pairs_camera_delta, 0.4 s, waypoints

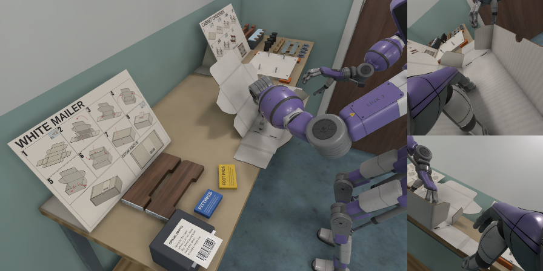R 490 -222 1218, -67 57 49, -73 -62 -28, 63, tips 15 8 124, 21 86 125, 4 85 125, -12 86 121. L 247 -67 1086, 1 76 65, -35 61 -71, 93, tips 15 7 124, 21 -100 126, 4 -101 125, -13 -102 122. Base. Camera 1455, -1 -77 -63

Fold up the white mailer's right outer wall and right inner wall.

R: position x=+20 y=+36 z=+3 rotation rx=+0.7 ry=-14.7 rz=+7.6 grip=-1 thumb thumb_x=+0 thumb_y=+1 thumb_z=+0 index index_x=+0 index_y=-1 index_z=+0 middle middle_x=+0 middle_y=+0 middle_z=+0 ring ring_x=+0 ring_y=+0 ring_z=+0 | L: position x=+0 y=+4 z=+3 rotation rx=-1.3 ry=-0.1 rz=+0.0 grip=+1 thumb thumb_x=+1 thumb_y=+0 thumb_z=+0 index index_x=+0 index_y=-2 index_z=-1 middle middle_x=-1 middle_y=-3 middle_z=+1 ring ring_x=+0 ring_y=+1 ring_z=+0 | base forward=+0 left=+1 turn_left=+0.0
